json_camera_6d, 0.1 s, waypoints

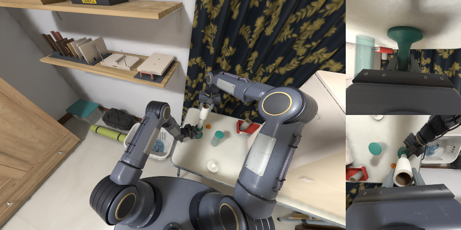R 204 -36 724, 0 65 76, -98 -16 13, 47. L 205 117 919, 77 -5 63, -50 -67 55, 31. Base. Camera 842, 0 -64 -77
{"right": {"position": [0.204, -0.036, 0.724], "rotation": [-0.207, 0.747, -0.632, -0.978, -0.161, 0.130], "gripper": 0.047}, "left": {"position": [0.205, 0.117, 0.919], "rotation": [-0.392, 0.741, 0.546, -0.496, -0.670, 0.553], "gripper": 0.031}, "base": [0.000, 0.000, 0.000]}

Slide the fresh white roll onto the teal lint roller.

{"right": {"position": [0.203, -0.036, 0.736], "rotation": [-0.182, 0.755, -0.630, -0.983, -0.143, 0.113], "gripper": 0.043}, "left": {"position": [0.206, 0.119, 0.922], "rotation": [-0.393, 0.747, 0.536, -0.496, -0.664, 0.560], "gripper": 0.000}, "base": [0.000, 0.000, 0.001]}
